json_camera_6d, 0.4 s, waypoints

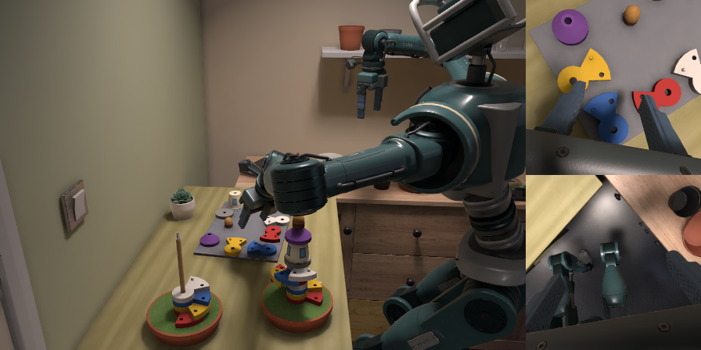R 331 -200 1409, 1 93 38, 59 -31 74, 110. L -25 116 1184, -29 66 70, 80 -24 56, 59. Base. Camera 649, -1 -93 -38
{"right": {"position": [0.331, -0.200, 1.409], "rotation": [-0.806, -0.219, 0.550, 0.592, -0.310, 0.744], "gripper": 0.110}, "left": {"position": [-0.025, 0.116, 1.184], "rotation": [-0.530, -0.717, 0.452, 0.795, -0.235, 0.559], "gripper": 0.059}, "base": [0.000, 0.000, 0.000]}

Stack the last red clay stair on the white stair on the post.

{"right": {"position": [0.331, -0.201, 1.409], "rotation": [-0.806, -0.218, 0.550, 0.592, -0.310, 0.744], "gripper": 0.110}, "left": {"position": [0.007, 0.107, 1.243], "rotation": [-0.169, -0.773, 0.611, 0.982, -0.081, 0.169], "gripper": 0.059}, "base": [0.000, 0.000, 0.000]}
